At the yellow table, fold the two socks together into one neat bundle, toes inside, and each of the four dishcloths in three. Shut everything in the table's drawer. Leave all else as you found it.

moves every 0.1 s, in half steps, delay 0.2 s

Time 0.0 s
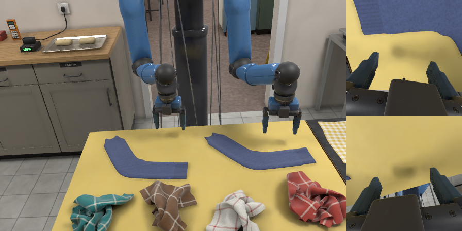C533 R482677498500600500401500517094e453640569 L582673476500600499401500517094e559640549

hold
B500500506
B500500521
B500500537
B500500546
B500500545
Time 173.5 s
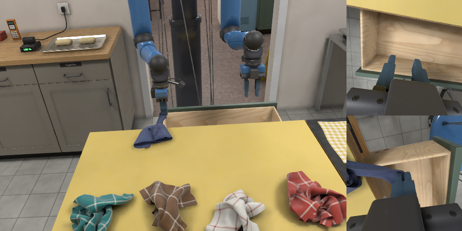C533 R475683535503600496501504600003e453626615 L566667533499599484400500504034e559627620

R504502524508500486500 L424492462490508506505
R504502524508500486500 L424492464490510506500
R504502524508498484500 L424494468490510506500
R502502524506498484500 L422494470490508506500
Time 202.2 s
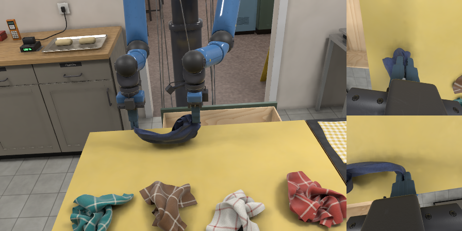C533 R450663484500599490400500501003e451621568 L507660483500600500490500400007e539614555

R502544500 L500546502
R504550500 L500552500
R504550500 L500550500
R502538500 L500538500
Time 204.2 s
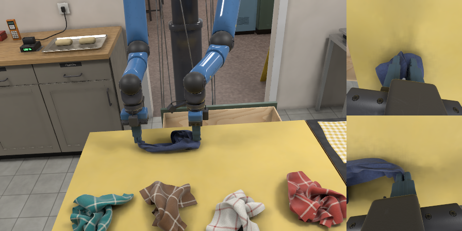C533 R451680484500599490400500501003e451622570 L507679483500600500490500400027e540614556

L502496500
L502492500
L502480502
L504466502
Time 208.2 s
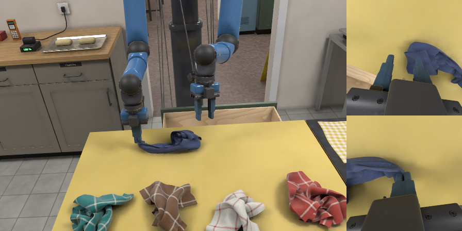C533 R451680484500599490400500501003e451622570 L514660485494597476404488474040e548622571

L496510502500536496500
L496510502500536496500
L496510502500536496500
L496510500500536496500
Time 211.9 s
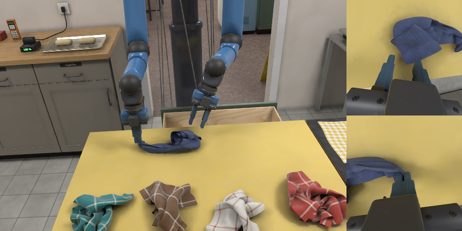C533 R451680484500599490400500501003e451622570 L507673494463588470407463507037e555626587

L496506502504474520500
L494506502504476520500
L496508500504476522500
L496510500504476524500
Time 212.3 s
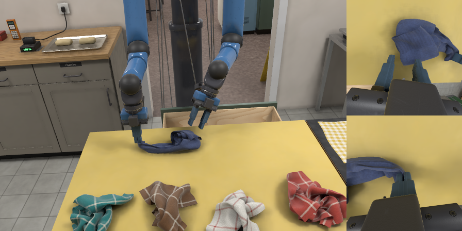C533 R451680484500599490400500501003e451622570 L505674494456582464416448485037e557626592

L496510498504478524500
L498512498502478526500
L498516498502478528500
L496514496502480526500
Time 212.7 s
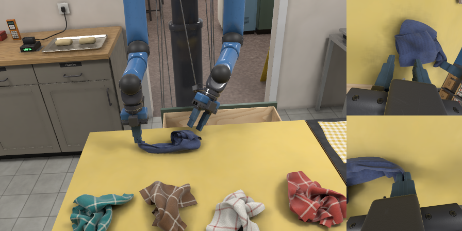C533 R451680484500599490400500501003e451622570 L505676494449576459428436471037e558626594

L498510496502486520500
L500508498502490514500
L500504498500494508500
hold
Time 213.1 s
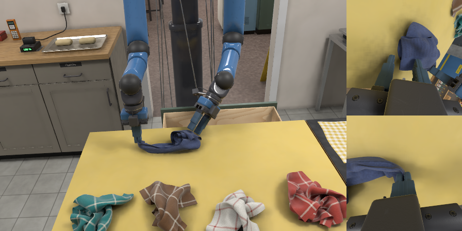C533 R451680484500599490400500501003e451622570 L504679493442566453447425460037e558627597

hold
L496500500
L490500498
L488500494
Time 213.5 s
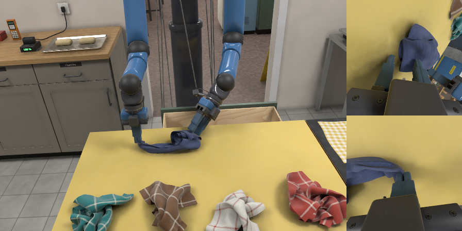C533 R451680484500599490400500501003e451622570 L504680493441564451450424459037e559627597

L488500492
L486498492
L484498490
L486498488
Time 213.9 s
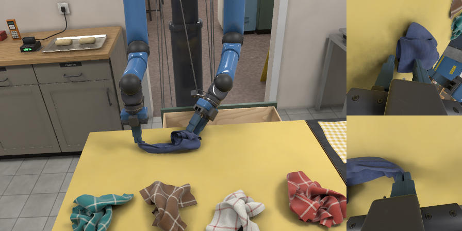C533 R451680484500599490400500501003e451622570 L501680492441564451450424459037e558627595

L488496490
L492496494
L498498498500500500497
L500500500500500500509
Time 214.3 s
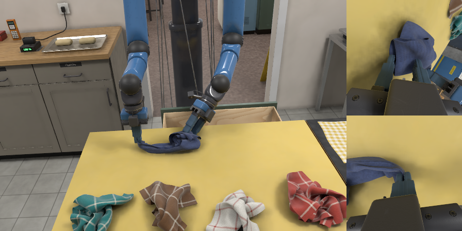C533 R451680484500599490400500501003e451622570 L499680490441564451450424459037e557626593

L500500500500500500504
hold
L498500500500502500508
hold
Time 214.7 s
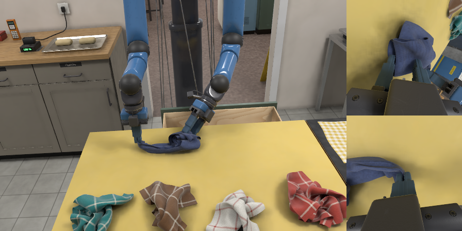C533 R451680484500599490400500501003e451622570 L498680489441565451450424459034e557626593

L500500500500500500494
hold
L502500502500500500490
L502502502
L504504502500500500490
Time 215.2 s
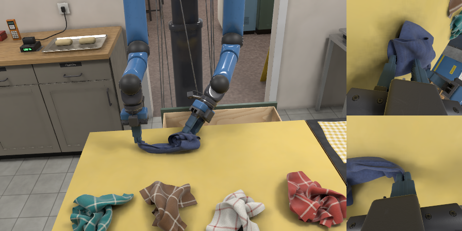C533 R451680484500599490400500501003e451622570 L498680489441565452450424459032e557626592

L504504504500500500490
L504504504500500500490
L504504502500500500497
L504504502500500500495
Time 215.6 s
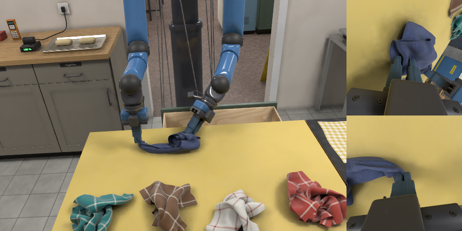C533 R451680484500599490400500501003e451622570 L499681490441565452450424459011e557626593

L504502504
hold
hold
hold
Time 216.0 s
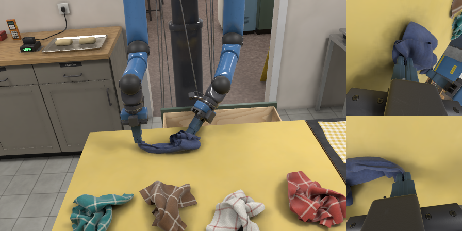C533 R451680484500599490400500501003e451622570 L500681490441565452450424459004e557626593

L502500502
hold
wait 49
R502492500498500494500 L498484498504502498500
R504482500496498486500 L494468496506504494500
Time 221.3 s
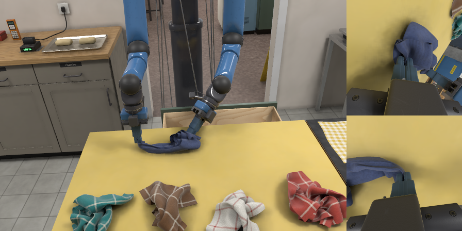C533 R451680484500599490400500501003e451622570 L500681491441565452450424459004e557626594

R506472500494498480500 L492454492506508490500
R510462500494498476500 L488444488508514490500
R514452500492498474500 L484438486506518490500
R516446502492498472500 L482438484502520492500
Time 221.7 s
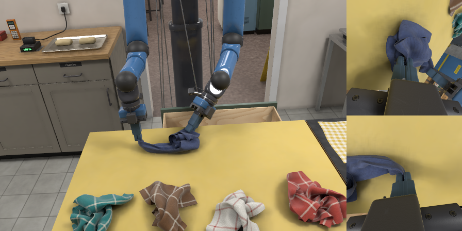C533 R452675484511598486401512500003e449622572 L498674489442570457444428459004e556626589

R520442502494498470500 L482440484498524492500
R524440502494498470500 L484440486496528492500
R524440502496498470500 L490444492496528494500
R526442504500496470500 L494446496496528496500
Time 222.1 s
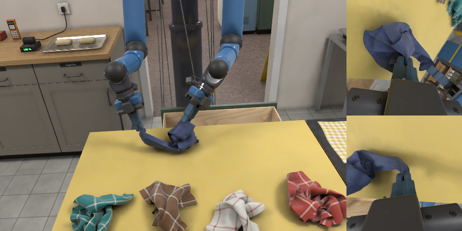C533 R456663484532593481405532498003e447623574 L495660486441574467433432469004e553625580

R528442502502496470500 L498448498494528500500
R530444502502496470500 L500450498494528502500
R530444504504496470500 L500452500494530502500
R530448504506496472500 L500454500494528504500
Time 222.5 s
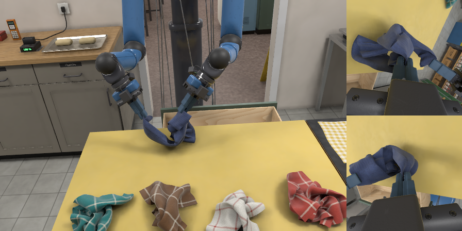C533 R462650485552583481415553496003e445622571 L494648485436574478427433487004e552623573

R526460504506496476500 L498466500496522504500
R518472504506496484500 L498478500496516504500
R508486502504498492500 L500488500498510502500
hold
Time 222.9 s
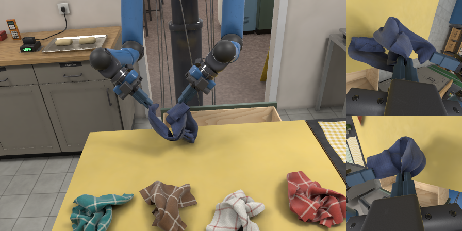C533 R467641485567573485426567496003e444621569 L493640485432572486427431502004e551621568

hold
hold
hold
hold
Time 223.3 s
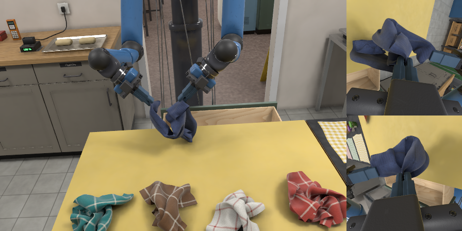C533 R468639485569571487428569496003e444621568 L493639485430571489428431506004e551621566

R502500500
R502500498
R502500498500500498500
hold
L500500500
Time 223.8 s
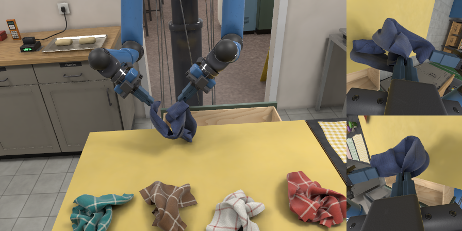C533 R468639485569571487428569496003e444621568 L493639485430571489428431506004e551621566

hold
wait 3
R498484502496500498500 L502486500496498504500
R496468502492502494500 L506468500494498506500
R494454502490504492500 L508454502492498508500
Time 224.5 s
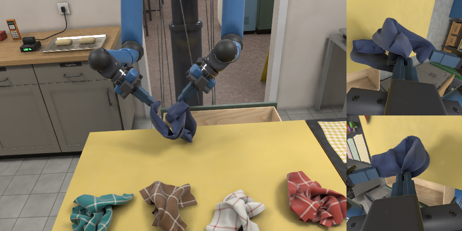C533 R469639485570570487429570496003e444621568 L493639485430571488428430506004e552621567

R494446502486506490500 L510444502488496510500
R494440500484504488500 L512440500488496512500
R492438500486504490500 L512440500488496512500
R492438500486506490500 L510440500488496510500
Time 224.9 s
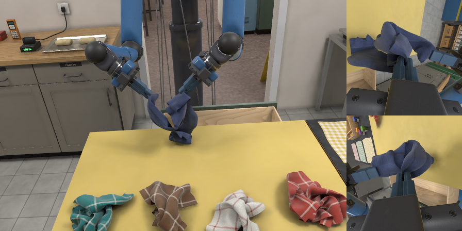C533 R467629485573564478433574492003e443621570 L496628485426565481433426509004e553621568

R494442500486506490500 L510440500488496510500
R494440500486504492500 L510440500488496510500
R492438500486504492500 L510440500488496510500
R492440500486506492500 L512440500488496508500
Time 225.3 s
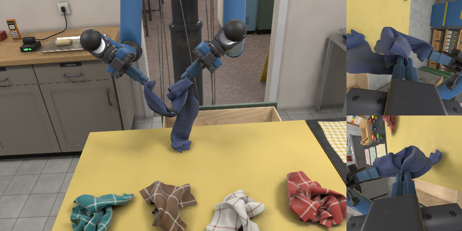C533 R466617485576557469437577487003e442621570 L498616485422558475438423514004e554622569

R494444500486506494500 L512442500490496508500
R496454500488504494500 L508454500492496508500
R496468500492502496500 L504468500494498504500
R498484500 L502484500496500502500
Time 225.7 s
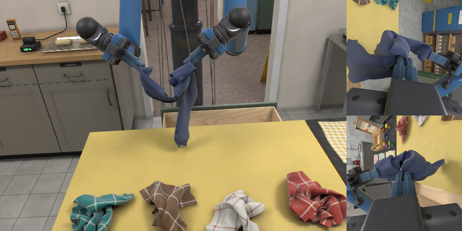C533 R464604485577550460440578481003e440621570 L500603485420550467443420518004e555622568

hold
hold
hold
hold
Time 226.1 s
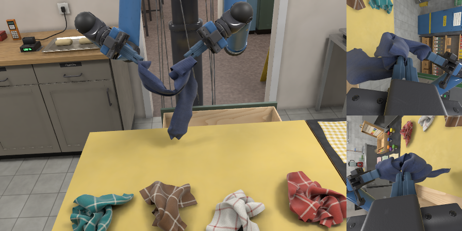C533 R463599485577547458441578479003e440621569 L501599485419547465444419520004e555621568

hold
hold
hold
hold
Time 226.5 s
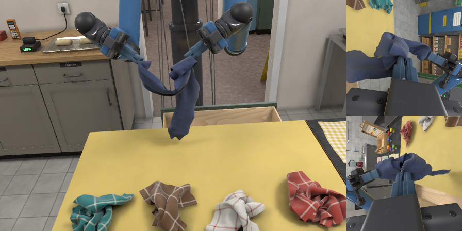C533 R464599485577547458441578479003e440621569 L501599485419547465445419520004e555621568

hold
L500498500
hold
hold
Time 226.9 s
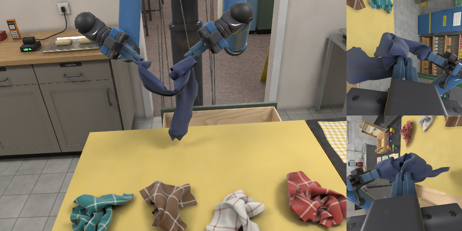C533 R463599485577547458441578479003e440621569 L501599485419547465445419520004e555621567

hold
hold
hold
hold
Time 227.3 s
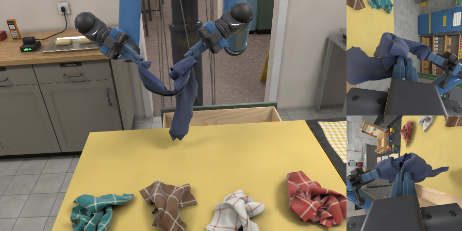C533 R463599485577547458441578479003e440621569 L501599485419547465444419520004e555621567

hold
hold
hold
hold
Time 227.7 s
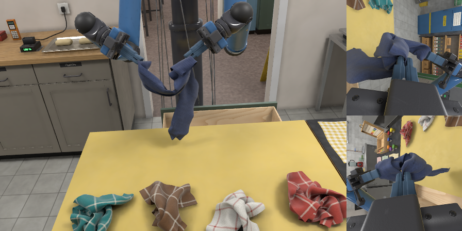C533 R463599485577547458441578479003e440621569 L501599485419547465445419520004e555621567

hold
hold
hold
R492498500 L502500500
R484498500
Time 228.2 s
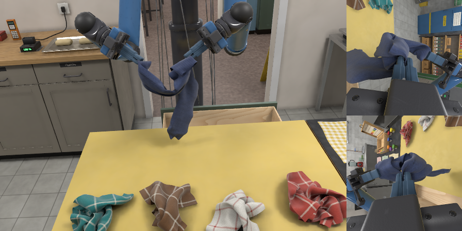C533 R463599485577547458441578479003e440621569 L501599485419547465445419520004e555621567

R476500502 L504500500
R472500502
R468498502 L504498502
R468498500 L504498502
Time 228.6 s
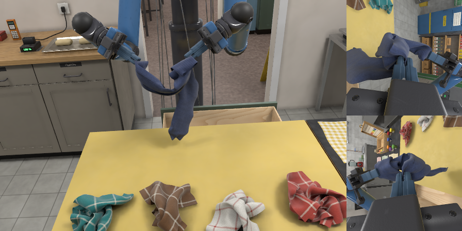C533 R459599485577547458441578479003e438620569 L502599485419547465444419520004e556621567

R470500500 L504500500
R470500502 L504500500
R468500502 L504498500
R470498500 L504498502
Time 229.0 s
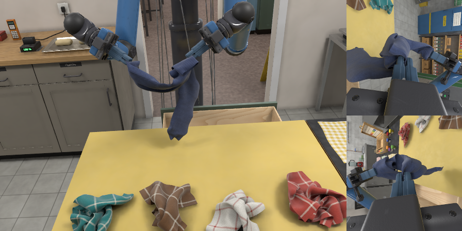C533 R453599485578547458441578479003e436620568 L502599485419547465445419520004e556621567

R476498500 L504500502
R484500502 L504500500
R492500502
hold
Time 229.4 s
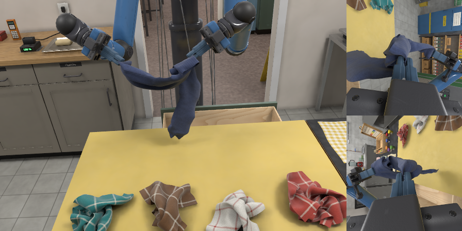C533 R447599486578547458441578479003e433619567 L503599485419547465445419520004e556621568

hold
hold
hold
L506500500
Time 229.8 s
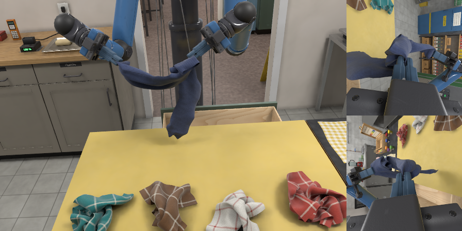C533 R446599486577547458441578479003e432619567 L503599485419547465445419520004e556621567

L514500502
L520500502
L524498500
L528498500
L528500500
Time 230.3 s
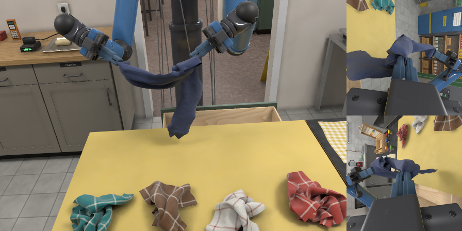C533 R446599486577547458441578479003e432619567 L506599485419547465444419520004e557621568

L526500500
L526500500
L526498500
L526498502
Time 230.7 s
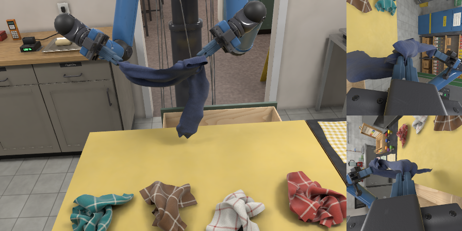C533 R446599486577547458441578479003e432619567 L513599485419547465445419521004e559621568

L522500502
L514500500
L506500500
hold
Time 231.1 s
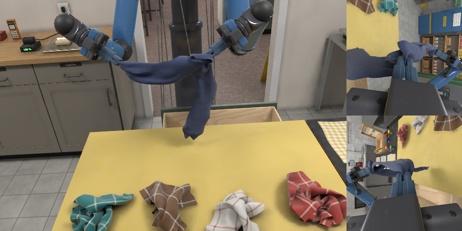C533 R446599486577547458441578479003e432619567 L518599485419547465445419520004e561621568

hold
hold
hold
hold
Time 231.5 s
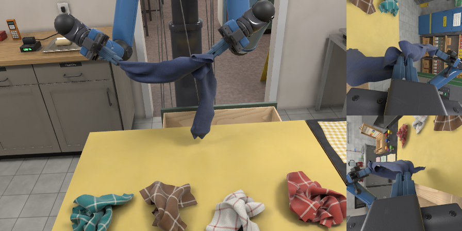C533 R446599486577547458441578479003e432619567 L518599485419547465444419520004e561621567

hold
hold
hold
hold
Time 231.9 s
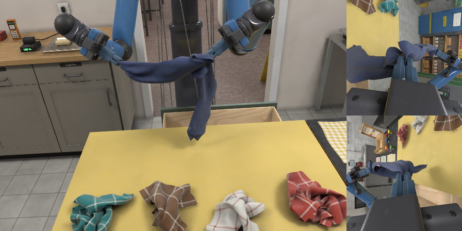C533 R446599486577547458441578479003e432619567 L518599485419547465444419520004e561621567

hold
hold
hold
hold
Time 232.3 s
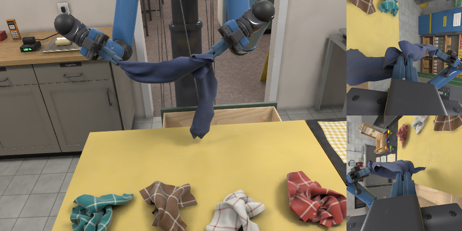C533 R446599486577547458441578479003e432619567 L518599485419547465444419520004e561621567

hold
hold
hold
hold
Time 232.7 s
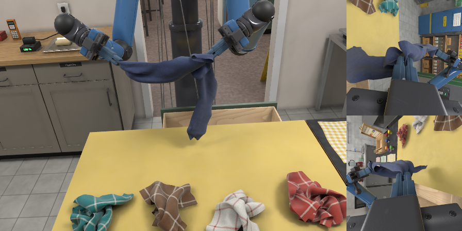C533 R446599486577547458441578479003e432619567 L518599485419547465444419520004e561621567

hold
hold
hold
R506510516498502500500 L500508516
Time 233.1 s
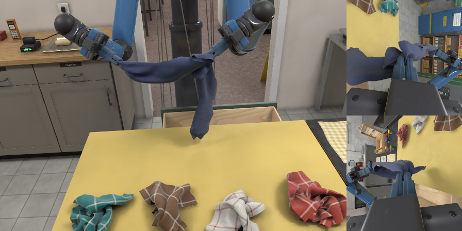C533 R446599486577547458441578479003e432619567 L518599485419547465444419520004e561621567

R514520532498502502500 L500518532500498498500
R520530542498502502500 L502530542498498496500
R524538546498500504500 L500538546498498496500
R522544538498500504500 L500544538498498496500
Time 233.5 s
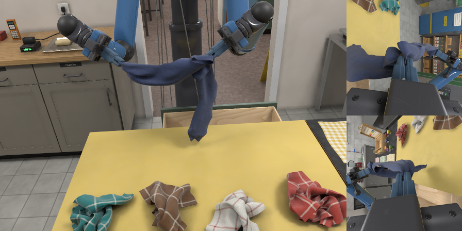C533 R448603490576548457440577479003e436622574 L518602489420548465443420520004e560624575

R518546522500502504500 L500548522500498496500
R514548504500502504500 L502552504500498494500
R512552490500500506500 L502556492500496494500
R510554480502500506500 L504560482500494494500
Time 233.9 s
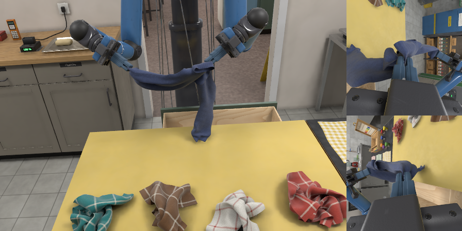C533 R452611497575549455438575479003e441624582 L519611496422550463441422520004e560626584

R510552476502502506500 L506560476500494494500
R508552474500502506500 L508560474500494494500
R508552472500502506500 L510560472500494492500
R510550470500502506500 L510558470498494492500
